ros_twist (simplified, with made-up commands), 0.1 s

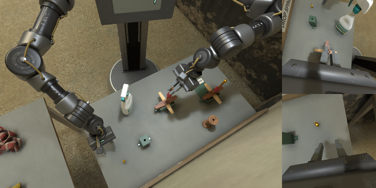R 679 -220 770, 42 17 -89, 37 -93 0, 39. L 492 100 939, 15 -51 -85, -96 -28 0, 9. Base. Camera 775 -99 1604, -39 8 -92, 16 99 2

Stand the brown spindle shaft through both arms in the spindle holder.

right_twist: {linear: {x: 0.084, y: 0.118, z: -0.006}, angular: {x: 0.03, y: -0.06, z: 0.00}}
right_gripper: {position: 0.039}
left_twist: {linear: {x: 0.001, y: -0.002, z: -0.071}, angular: {x: 0.00, y: 0.00, z: 0.00}}
left_gripper: {position: 0.000}
cmd_vel: {linear: {x: 0.000, y: 0.000}, angular: {z: 0.00}}
